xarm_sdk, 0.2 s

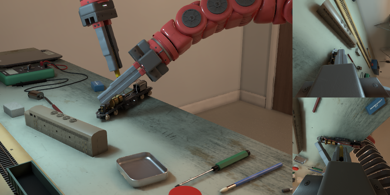R 590 -248 947, -14 25 -96, -88 -47 0, 10. L 655 -186 899, 79 -23 -57, 43 -45 78, 0. Camera 991 447 1140, -54 -78 -32, -82 58 -3
right.set_servo_cartesian([590.1, -248.3, 946.8, 179.7, 16.5, -62.0])
right.set_gripper_position(105)
left.set_servo_cartesian([654.9, -185.5, 899.4, 126.1, -14.8, 63.4])
left.set_gripper_position(0)

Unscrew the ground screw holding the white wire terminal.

right.set_servo_cartesian([590.3, -248.4, 946.4, 179.7, 16.5, -62.0])
right.set_gripper_position(6)
left.set_servo_cartesian([654.6, -185.3, 897.0, 126.4, -14.8, 63.3])
